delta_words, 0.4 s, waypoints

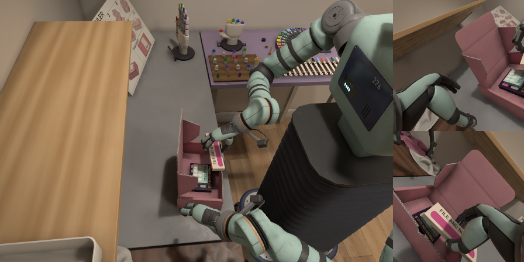R 97 727 517, -15 99 -1, -98 -15 -10, 35, tips 13 16 104, 18 63 105, 4 65 105. L 45 699 287, -9 95 30, 94 18 -28, 62, tips 13 -2 105, 17 -77 106, 4 -76 105. Base. Camera 837, 4 77 63, 100 -5 0

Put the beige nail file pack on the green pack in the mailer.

R left 13 down 6 near 37 cw 2 tipright 1 close 14t501510498i500492499m500497499 L near 1 tipnear 1 open 1t500499500i500500500m500501500 B501500500
